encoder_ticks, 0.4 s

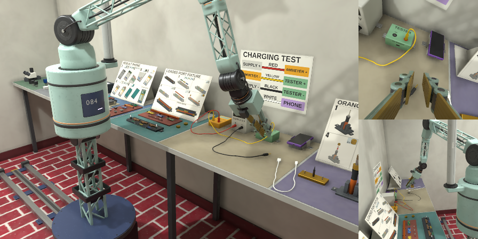R joints -22 64 100 -74 -29 2, 811 488 115, 18 58 -80, 96 6 26, 24. Torso joints 325. Base. Camera 1479 -757 670, -66 67 -34, 71 70 -1
1797,2771,3186,1211,1713,2067,24,325,0,0,2048

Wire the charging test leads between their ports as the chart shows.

1796,2784,3171,1219,1762,2357,25,325,0,0,2048
